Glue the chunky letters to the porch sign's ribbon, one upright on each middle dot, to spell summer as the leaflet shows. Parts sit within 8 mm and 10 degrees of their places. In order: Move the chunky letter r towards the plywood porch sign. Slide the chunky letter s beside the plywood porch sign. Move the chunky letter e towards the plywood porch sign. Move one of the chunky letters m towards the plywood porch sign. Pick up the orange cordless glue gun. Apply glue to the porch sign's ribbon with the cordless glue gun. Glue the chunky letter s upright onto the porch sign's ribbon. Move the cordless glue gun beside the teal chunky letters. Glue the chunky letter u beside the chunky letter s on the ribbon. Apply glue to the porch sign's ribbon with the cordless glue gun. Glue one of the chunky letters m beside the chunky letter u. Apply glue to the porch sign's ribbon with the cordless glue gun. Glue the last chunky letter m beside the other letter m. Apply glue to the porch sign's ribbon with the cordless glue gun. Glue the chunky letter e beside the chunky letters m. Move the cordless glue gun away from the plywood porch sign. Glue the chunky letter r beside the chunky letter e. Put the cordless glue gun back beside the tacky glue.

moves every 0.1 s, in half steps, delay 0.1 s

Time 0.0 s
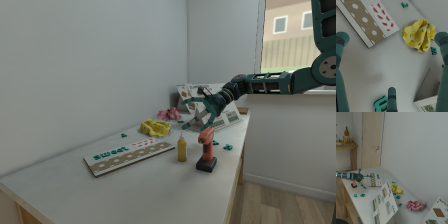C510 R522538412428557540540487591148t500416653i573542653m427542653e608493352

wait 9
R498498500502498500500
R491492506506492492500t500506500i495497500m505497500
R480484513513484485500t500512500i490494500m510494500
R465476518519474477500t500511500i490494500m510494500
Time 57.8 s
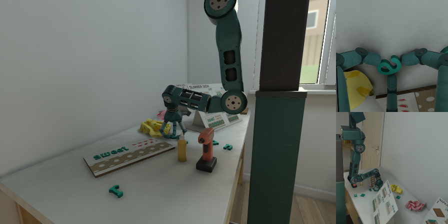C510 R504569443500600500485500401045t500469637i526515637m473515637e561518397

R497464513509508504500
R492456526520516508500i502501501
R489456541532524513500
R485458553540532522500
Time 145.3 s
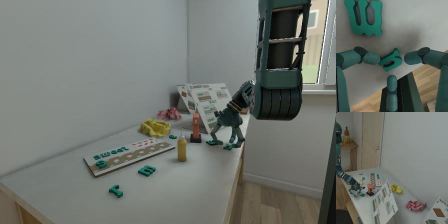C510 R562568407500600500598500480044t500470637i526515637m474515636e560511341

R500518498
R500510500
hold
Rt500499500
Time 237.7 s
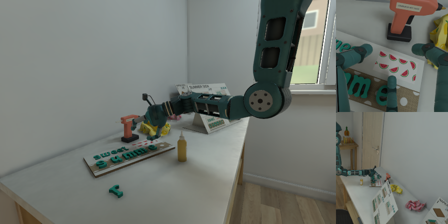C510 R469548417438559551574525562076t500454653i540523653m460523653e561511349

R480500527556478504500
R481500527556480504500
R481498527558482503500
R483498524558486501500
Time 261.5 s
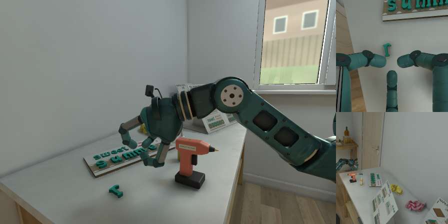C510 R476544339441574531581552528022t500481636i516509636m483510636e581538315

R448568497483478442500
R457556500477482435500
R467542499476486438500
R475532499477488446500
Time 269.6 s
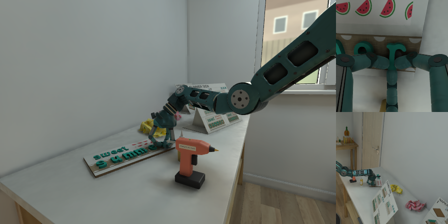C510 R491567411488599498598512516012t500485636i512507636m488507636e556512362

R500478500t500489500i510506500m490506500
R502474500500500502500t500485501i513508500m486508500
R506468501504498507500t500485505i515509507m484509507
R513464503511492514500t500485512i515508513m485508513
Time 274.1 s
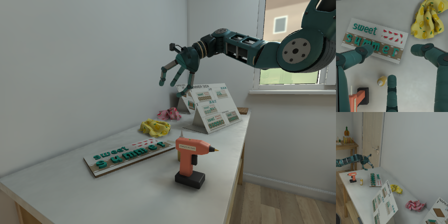C510 R502503407446579529580536548072t500456653i539522652m462522653e578484343

R503504487504498501500
R507510470513496503500
R512520444521490503500
R517528422528484504500
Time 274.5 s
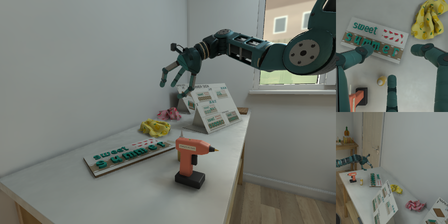C510 R504505401444576534577533554072t500456653i539522652m462522653e581487336

R521538403528480498500
R525544394527478492500
R526548389521474483500
R525552392511472475500
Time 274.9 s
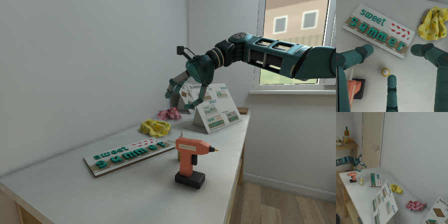C510 R509514379442572539569517571072t500456653i539522652m462522653e591491317

R519552403497474462500
R514552417485476450500
R510544434475478444500
R506538445471482445500
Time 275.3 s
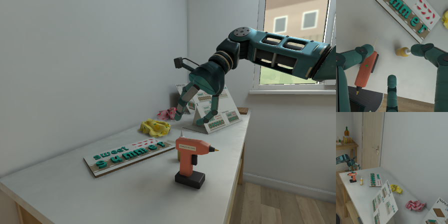C510 R513525360463590524558502582072t500456653i539522652m462522653e590491317

R503528458475486452500
R503520469479490462500
R504510481487494478500
R502504491494498491500
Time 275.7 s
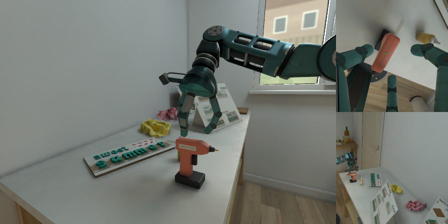C510 R514530353487599508551499586072t500456653i539522652m462522653e581490324

hold
hold
R498514500t500501498i498499498m501499498
R496530501500498500500t500503499i496498499m503498499
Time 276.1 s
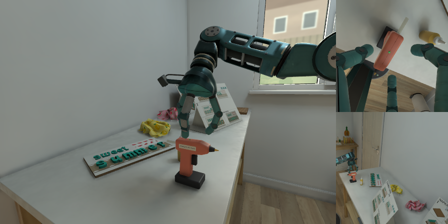C510 R514531353488599507551500586071t500456652i538522652m462522652e580490324

R498544500t500507499i491495498m508495498
R500548500t500502500i497499500m502499500
R500546500t500505498i494496498m506496498
R500538500t500508498i490494497m510494497
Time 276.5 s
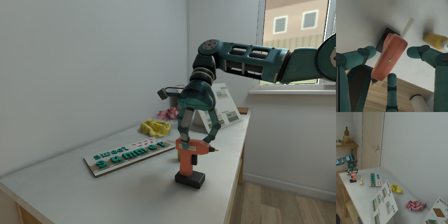C510 R514541353488599507551500586059t500461651i532519650m467519651e581490323

R500528500t500508497i490494496m511494496
R500518500t500494500i508505501m493504500
R500510500i513508502
Ri515509502
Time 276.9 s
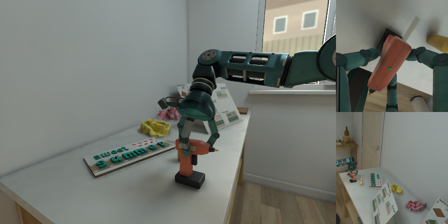C510 R514545353488599507551500586053t500463649i529517649m471517649e581490323

Rt500497500i506503500
Ri501500500m498501500
Rt500502496i496497496m501499496
Rt500505493i494496493m504498493
Ri495497493m504498493
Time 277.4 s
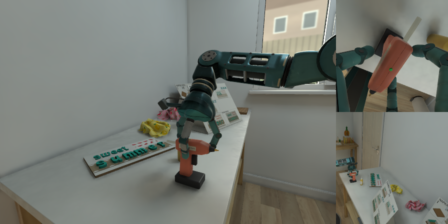C510 R514545353488599507551500586064t500460648i536521648m465520648e581490323

Rt500505493i496497493m504498493
Rt500503496i496498493m504498493
Rt500502497i496497495m504498495
Rt500501498i496497497m504498497
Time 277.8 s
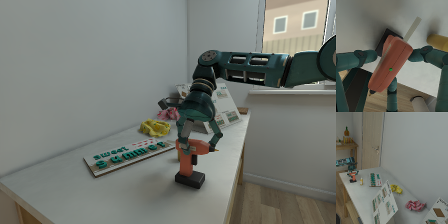C510 R514545353488599507551500586051t500466640i529517638m471517638e581490323

Rt500502497i496498499m504498499
Rt500503497i496498499m504498499
Rt500504499i495497500m505497500
Rt500504500
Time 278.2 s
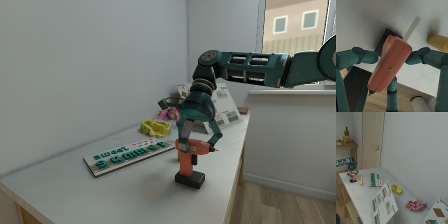C510 R514545353488599507551500586043t500468637i525515637m475514636e581490323

Rt500503500i496497500m504498500
Ri495497500m501500500
hold
Ri495497499
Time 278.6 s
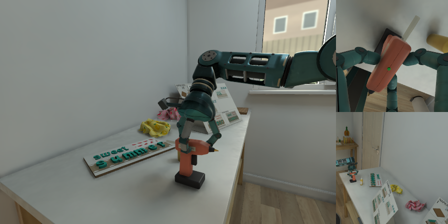C510 R514545353488599507551500586037t500471637i522513637m478513637e581490323

Rt500503499i497498498m503498499
Rt500506497i494496495m507496496
Rt500509496i490494493m511494494
Rt500510495i490494493m510494494
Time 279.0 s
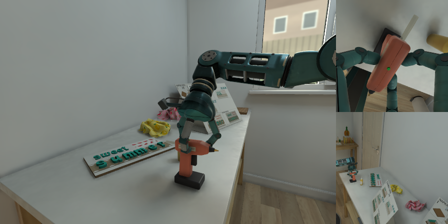C510 R514545353488599507551500586033t500471637i519511636m480512636e581490323

Rm508495495
R500498500t500510495
Ri492495495
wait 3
R500498500i493495495m506495496
Ri493495495m506495496
Ri493494495m505495496
Ri494494495m505495496
Ri494494495m505495496
Ri494494495m505494496
R500494500i494494495m505494496
R500490500i494494495m505494496
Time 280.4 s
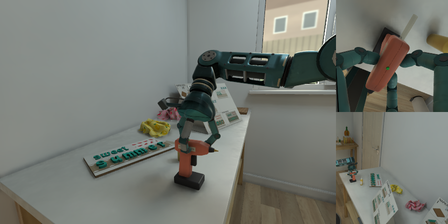C510 R514545353488599507551500586031t500470637i518510636m482510636e581490323

R500480500500508500500i494493495m505494496
R502470502498520500500i494493495m505494496
R507468503498530500500t500511494i495493495m504494496
R509482504500536500500i495493495m504494496
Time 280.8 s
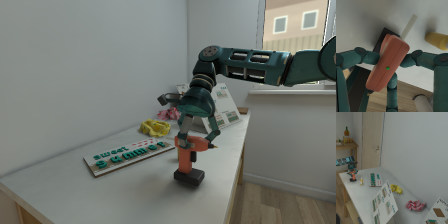C510 R514541353489599508556500583031t500470637i518510636m482510636e582490323

R510494506500540500500i495493495m504494496
R512498508500544500500i495493495m504494496
R515498513500548500500i495493495m504494496
R516498515502552502500i495493495m504494496
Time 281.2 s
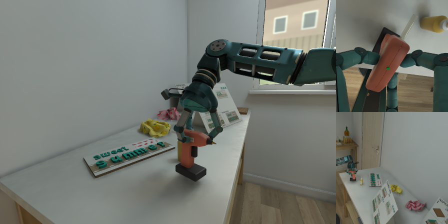C510 R516539355492599511580500560031t500470637i518510636m482510635e587491319

R519498518502552502500i495493495m504494496
R521498520500554500500i495493496m504493497
R522498524500554500500i496493496m504493497
R524500525500554500500i496493496m503493497
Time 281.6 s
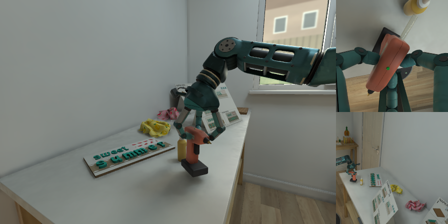C510 R520539359497599513597500525031t500470637i518510636m482510636e591492315

R525498527502552500500i496493495m503493496
R525498527502550500500i496493495m503493496
R522498526502546500500i496492496m503493496
R522498524500542500500i496492496m503493496
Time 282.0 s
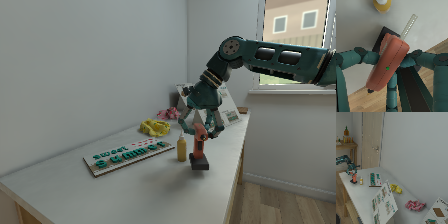C510 R525539364501599514600500492031t500470637i518510636m482510636e593492314

R519502522500538502500i496492496m503493496
R519512522502534500500i496492496m503493497
R514520517502526500500i496492496m503493497
R506526509i497492496m502493497
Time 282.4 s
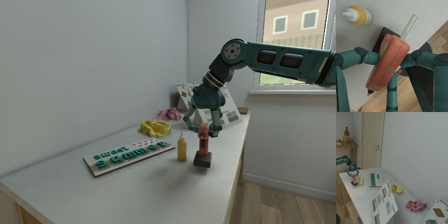C510 R530541369505599513592500462031t500470637i518510636m482510636e594492314

R502522502i497492496m502493497
Ri497492496m502493497
R500500500500500500500i497492496m502493497
Rt500511494i497492496m502493497
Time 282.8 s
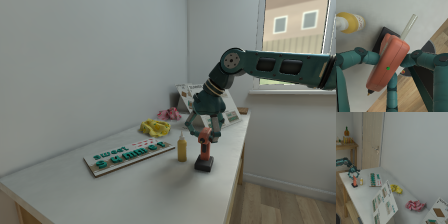C510 R530545370506599513591500459031t500470637i518510636m482510636e594492313

Ri497492496m502493497
Rt500506497i498496498m501496498
Rt500500501i499500500m501500500
R500496498t500499501i501501500m499501500
Rt500499502i502501500m498501500
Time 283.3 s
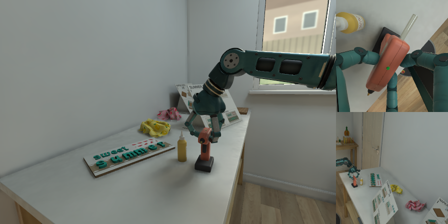C510 R530545370506599512591500459032t500469638i518510637m482511636e594492314

R500494500t500499503i502501500m498501500
R500494500t500498505i503502500m497502500
R500484500t500492510i511506503m489506505
R502470500t500487511i514508512m485509514
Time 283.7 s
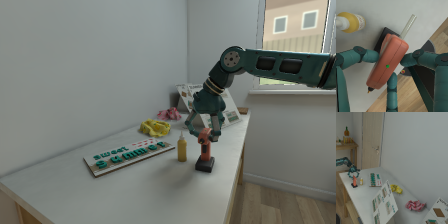C510 R530543370506599513591500459038t500466642i521512637m479512636e594492314

R502452500t500485508i515508514m483510515
R500438500t500492503i511506511
R497436503505500505500t500498500i507504505
R494446508511498514500t500502500
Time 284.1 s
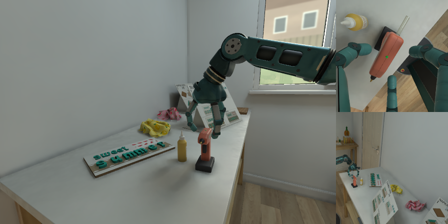C510 R530534370505599513591500459074t500452653i537521651m461522651e593492314

R488458511522496524500t500503500
R481464517530494534500t500501500
R476464520538492541500
R471462525540494542500
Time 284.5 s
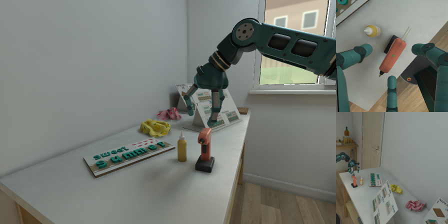C510 R526523373485594530590526464076t500454652i540523652m460523652e601491308

R463460527534496543500
R455456529522496544500
R456460524508496537500
R467472516496496526500
